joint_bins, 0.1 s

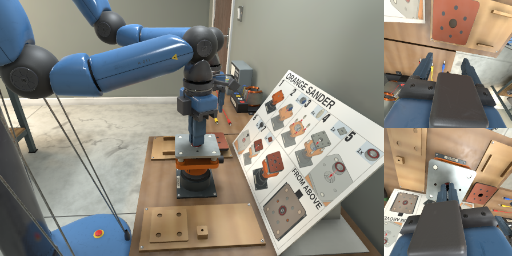R joints -7 11 93 0 -104 165, 499 -162 135, 0 0 -100, -38 92 0, 7. L joints -15 26 66 0 -92 -77, 573 83 109, 0 0 -100, -100 4 0, 72. Torso joints 831. Base. Camera 424 -671 443, 11 87 -47, 99 -11 2

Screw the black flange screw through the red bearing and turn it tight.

128 128 130 128 127 121 61 128 128 129 128 128 128 196 128 128 128 128
